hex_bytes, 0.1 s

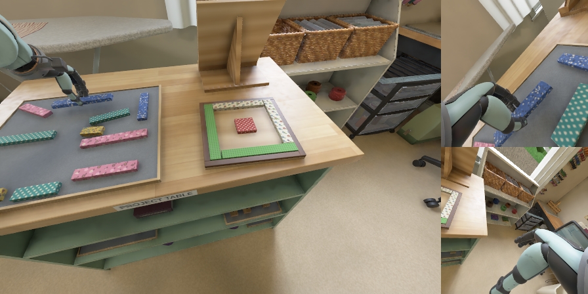R 334 106 80, -10 99 -1, 56 7 82, 81, tips 13 -10 103, 18 89 104, 3 90 105. L -377 262 391, 0 100 0, 21 0 -98, 20, tips 13 -23 104, 18 -56 105, 3 -56 105. Base. Camera 1091, 0 77 64, 100 0 0

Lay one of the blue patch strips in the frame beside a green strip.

8008008008008008000008008008008008008008008008008EE8557C17DD7E6916EE9800800800800800800800800800800800800
